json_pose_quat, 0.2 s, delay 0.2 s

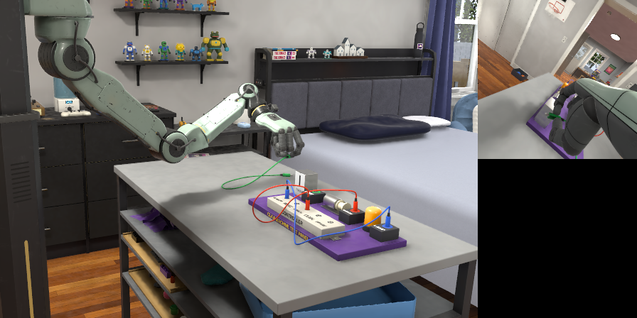R 702 -257 124, 2 -28 -96, -15 -95 28, 0, tips 22 42 129, 30 64 131, 8 54 76, -14 52 68. Base. Camera -614 -1278 536, 70 67 -24, 69 -72 2
{"arm": {"position": [0.702, -0.257, 0.124], "rotation": [0.142, 0.987, -0.074, 0.021], "gripper": 0.000, "thumb": [0.022, 0.042, 0.129], "index": [0.030, 0.064, 0.131], "middle": [0.008, 0.054, 0.076], "ring": [-0.014, 0.052, 0.068]}, "base": [0.000, 0.000, 0.000]}

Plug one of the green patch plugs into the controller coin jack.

{"arm": {"position": [0.669, -0.314, 0.155], "rotation": [0.192, 0.979, 0.040, -0.058], "thumb": [0.026, 0.058, 0.121], "index": [0.028, 0.050, 0.123], "middle": [0.008, 0.053, 0.076]}}
